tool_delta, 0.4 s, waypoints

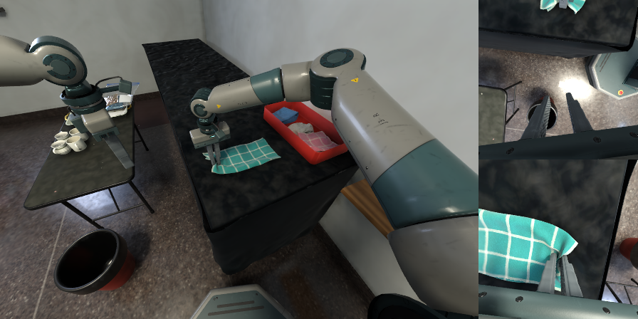R -93 510 479, 3 100 2, -91 4 -40, 10. L -331 362 350, 0 100 0, 65 0 -76, 35. Base. Head -6 46. Camera 523, 0 72 70, 100 0 0

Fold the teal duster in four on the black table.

R500495502500500501495 L500499501500500499500 B500500500 E497500
